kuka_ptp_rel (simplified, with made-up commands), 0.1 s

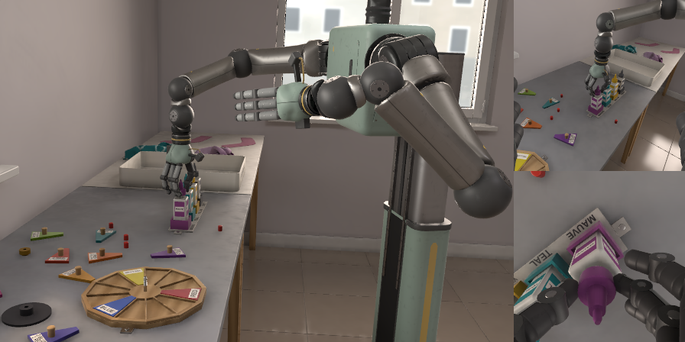R joints 84 46 -102 90 -74 -4 90, 541 -291 135, 0 0 -100, 72 69 0, 26, tips 0 -25 145, 23 29 146, 0 18 151, -23 29 147. L joints -16 47 47 136 -69 38 158, 378 225 463, 33 -93 -16, -94 -34 4, 126, tips 0 76 145, 23 -74 147, 0 -74 147, -23 -74 147. Torso joints 844. Base. Camera 630 1355 585, -19 -95 -23, -98 19 4

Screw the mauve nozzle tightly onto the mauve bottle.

R: PTP_REL {A1 -1.05, A2 0.16, A3 1.71, A4 -0.32, A5 -0.87, A6 -0.67, A7 11.38}
R: GRIP(10.9)
L: PTP_REL {A1 0.05, A2 0.01, A3 0.06, A4 0.04, A5 0.00, A6 0.03, A7 0.11}
